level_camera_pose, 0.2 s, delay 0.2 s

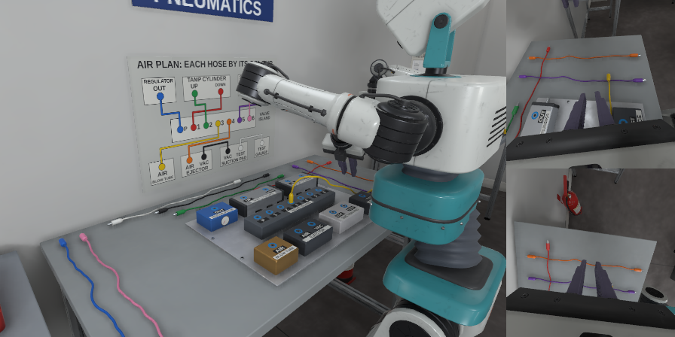R 485 290 1272, 0 100 -1, 68 -1 -74, 22. L 336 367 1028, 35 77 54, 82 3 -57, 22. Base. Camera 462, 0 33 94, 100 -1 0
R621572568500600499568499426022 L584592507535577554582503443022 B500500500

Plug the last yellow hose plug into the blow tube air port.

R621572568500600500568500426022 L605598515541567563582504443022
